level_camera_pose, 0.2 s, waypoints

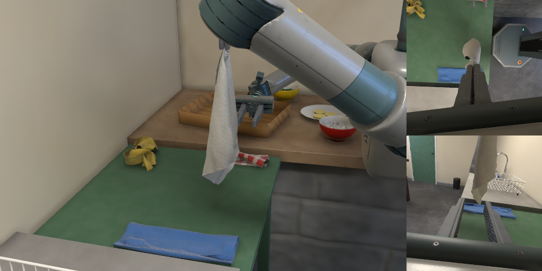R 118 483 1224, -28 9 -96, -96 0 28, 40. L 44 190 1003, 2 98 17, 99 0 -11, 2. Base. Camera 694, -2 39 92, 100 4 0
R530621556472509404404500528040 L511548501502598517599500489002 B500500500

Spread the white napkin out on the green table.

R529621556 L511548501502598517599500489004
